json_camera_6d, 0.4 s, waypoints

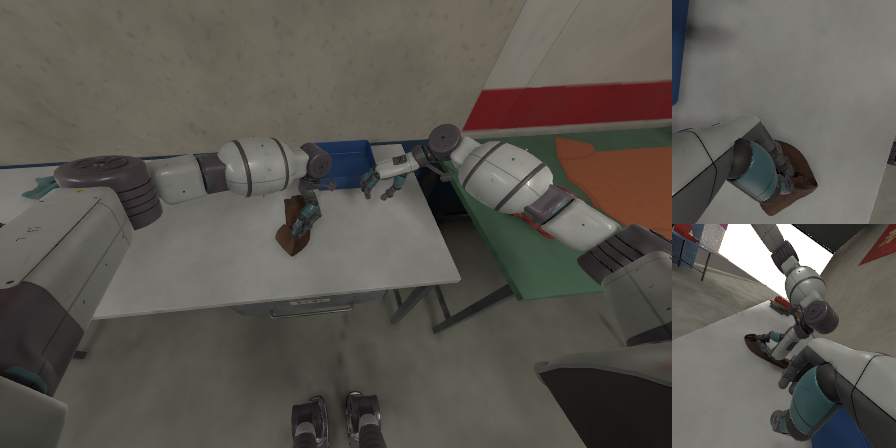R 139 -101 765, -25 57 78, -97 -15 -20, 37, tips 22 29 153, 30 86 155, 6 87 154. L -132 29 770, -54 84 2, -31 -18 -93, 0, tips 21 -44 154, 30 -62 155, 6 -60 152. Base. Head -6 54. Camera 1485, 0 -58 -81
{"right": {"position": [0.139, -0.101, 0.765], "rotation": [-0.005, 0.810, -0.587, -0.967, -0.153, -0.203], "gripper": 0.037, "thumb": [0.022, 0.029, 0.153], "index": [0.030, 0.086, 0.155], "middle": [0.006, 0.087, 0.154]}, "left": {"position": [-0.132, 0.029, 0.770], "rotation": [0.780, 0.509, -0.363, -0.314, -0.182, -0.932], "gripper": 0.000, "thumb": [0.021, -0.044, 0.154], "index": [0.030, -0.062, 0.155], "middle": [0.006, -0.060, 0.152]}, "base": [0.000, 0.000, 0.000], "head": [-0.100, 0.951]}

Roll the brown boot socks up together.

{"right": {"position": [0.139, -0.101, 0.765], "rotation": [-0.005, 0.810, -0.587, -0.967, -0.153, -0.204], "gripper": 0.037, "thumb": [0.022, 0.029, 0.153], "index": [0.030, 0.087, 0.155], "middle": [0.006, 0.087, 0.154]}, "left": {"position": [-0.129, 0.026, 0.775], "rotation": [0.807, 0.481, -0.343, -0.297, -0.171, -0.939], "gripper": 0.000, "thumb": [0.026, -0.083, 0.136], "index": [0.028, -0.035, 0.142], "middle": [0.007, -0.053, 0.148]}, "base": [0.000, 0.000, 0.000], "head": [-0.097, 0.949]}
